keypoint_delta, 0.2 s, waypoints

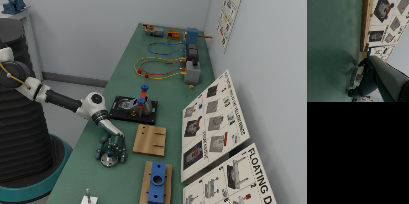R -93 678 554, -8 57 -81, 99 0 -10, 54, tips 15 -1 125, 15 93 126, 6 44 74, -10 40 66, -21 39 59. Base. Camera 1511, 6 59 81, 100 -10 0

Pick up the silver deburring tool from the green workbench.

R500502497507501499492501501t500508501i500493501m500499499r500500499l500500499 B500500500
